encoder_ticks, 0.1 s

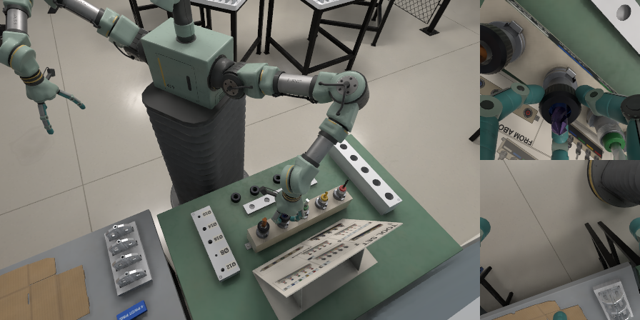R joints -25 134 20 118 -79 74 107, 397 -335 319, 0 0 -100, 0 100 0, 142, tips 0 -82 147, 71 41 147, -71 41 147. L joints 8 109 -42 117 -103 62 -143, 272 534 139, 0 0 -100, -80 -60 0, 36, tips 0 26 146, 23 -13 146, -22 -13 146. Torso joints 417. Base. Camera 724 598 1044, -52 -28 -80, -49 87 1
1763,3574,2275,3389,1155,2895,3263,142,0,-82,147,71,41,147,-71,41,147,2139,3289,1574,3375,881,2748,420,36,0,26,146,23,-13,146,-22,-13,146,417,0,0,2048

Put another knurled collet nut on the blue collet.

1763,3574,2275,3389,1155,2895,3263,142,0,-82,147,71,41,147,-71,41,147,2140,3287,1574,3374,880,2751,441,22,0,24,145,21,-11,145,-19,-12,145,417,0,0,2048
